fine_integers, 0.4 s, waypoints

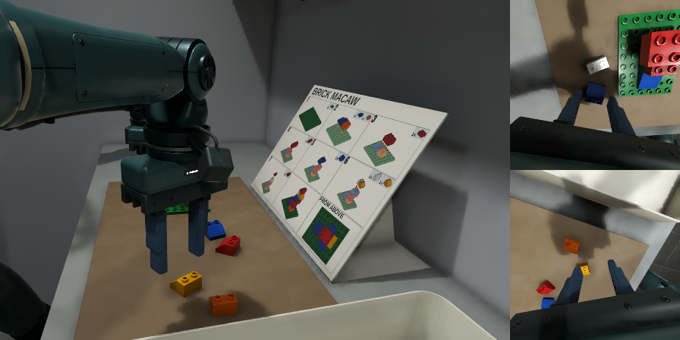R 386 -268 99, 0 -1 -100, -85 -52 0, 44. L 364 160 47, 1 0 -100, -31 -95 -1, 44. Base. Camera 349 -644 327, 30 90 -31, 95 -30 6
38649,-26771,9888,27355,-15370,100,4362,36367,16027,4680,-30982,4864,-114,4363,0,0,0

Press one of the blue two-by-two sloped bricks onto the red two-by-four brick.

38646,-26776,9880,27354,-15371,98,4362,36363,16083,3179,-30979,4873,-137,4362,6,-2,-1
